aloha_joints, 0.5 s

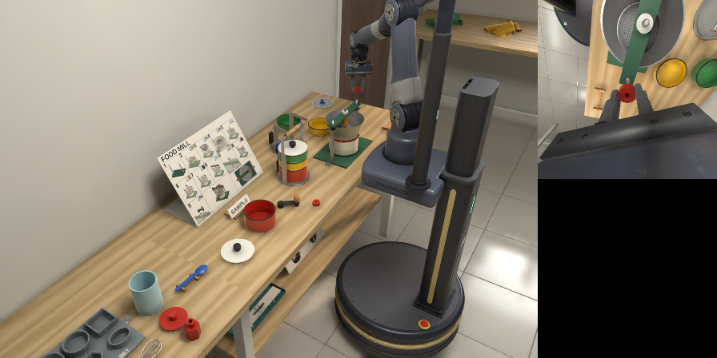R joints 35 23 95 0 61 -158, 384 -230 261, 0 0 -100, 84 54 0, 28. Torso joints 571. Base. Camera -469 1530 1182, 50 -64 -59, -81 -58 -5
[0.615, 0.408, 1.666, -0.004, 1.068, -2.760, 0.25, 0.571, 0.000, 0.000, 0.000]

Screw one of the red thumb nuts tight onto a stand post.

[0.618, 0.444, 1.678, -0.003, 1.020, -2.762, 0.00, 0.571, 0.000, 0.000, 0.000]
